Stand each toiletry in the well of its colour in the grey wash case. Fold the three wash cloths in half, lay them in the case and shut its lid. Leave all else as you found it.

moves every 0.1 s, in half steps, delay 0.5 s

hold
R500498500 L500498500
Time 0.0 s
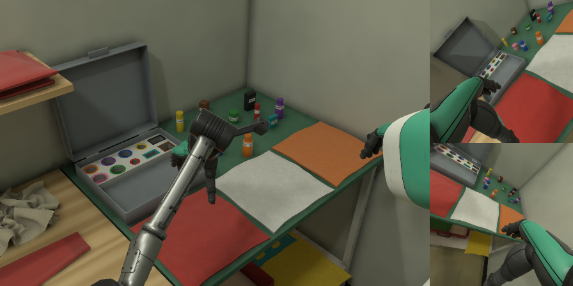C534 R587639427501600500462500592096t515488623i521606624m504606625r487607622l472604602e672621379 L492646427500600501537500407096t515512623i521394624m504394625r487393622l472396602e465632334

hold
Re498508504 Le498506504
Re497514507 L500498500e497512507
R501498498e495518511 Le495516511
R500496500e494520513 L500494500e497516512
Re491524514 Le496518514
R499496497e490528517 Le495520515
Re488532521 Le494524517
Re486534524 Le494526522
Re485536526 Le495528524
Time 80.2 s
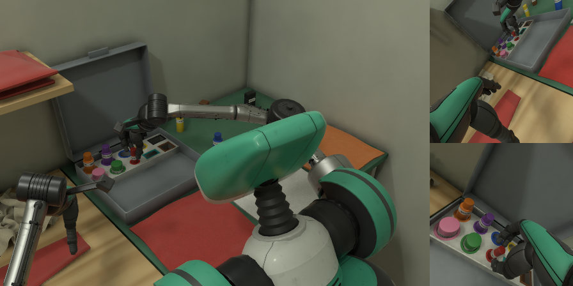C534 R440682504495600507434491574032t515523624i524570625m506571625r490540566l478539559e544647487 L424665411500600500528500404096t515512623i521394624m504394625r487393622l472396602e427659314

R504456500
R512444503
R540448514497502501500
R569466523495504502500
R586480529494506504500
R589486531492506503500
R590490529493506501500e582498519
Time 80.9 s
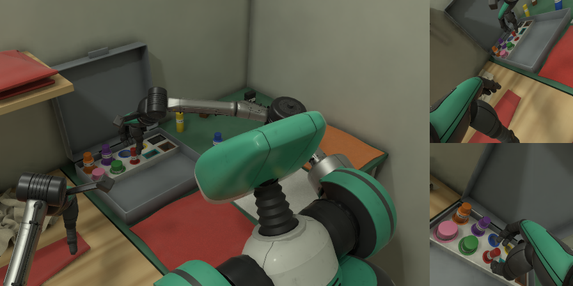C534 R440676504495600507434491575038t515520624i524573625m506573625r490540566l478539559e544645487 L424665411500600500528500404096t515512623i521394624m504394625r487393622l472396602e427659314

R590490529493504501500
R590490529495504502500
R589492531493506501500
R589492531493506501500
R589492531493506501500
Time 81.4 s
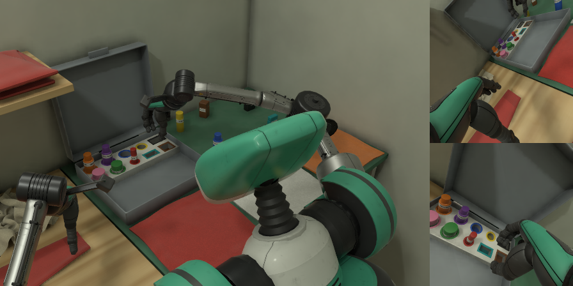C534 R459669510492600502437493578038t515520624i524573625m506573625r490540566l478539559e559643492 L424665411500600500528500404096t515512623i521394624m504394625r487393622l472396602e427659314

R590492529493506501500
R588496528493506501500
R574512526495504502500
R555530519
R531532510498502499500
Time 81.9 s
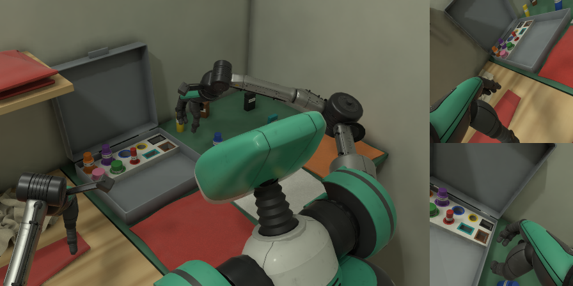C534 R482667517490599497441496581038t515520624i524573625m506573625r490540566l478539559e581646494 L424665411500600500528500404096t515512623i521394624m504394625r487393622l472396602e427660314

R512524503
R500512500
R500506500
hold
hold
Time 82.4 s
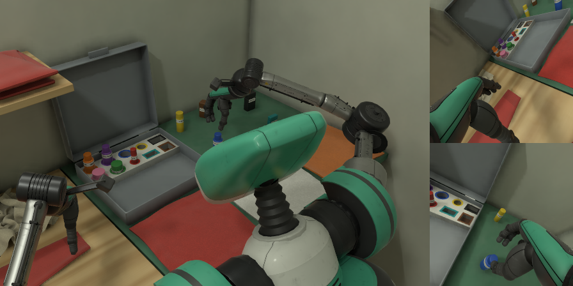C534 R500670523488599493444499583038t515520624i524573625m506573625r490540566l478539559e598651491 L424665411500600500528500404096t515512623i521394624m504394625r487393622l472396602e427660314

R500504500
R500514500
R501526498
R503534499
R503532499
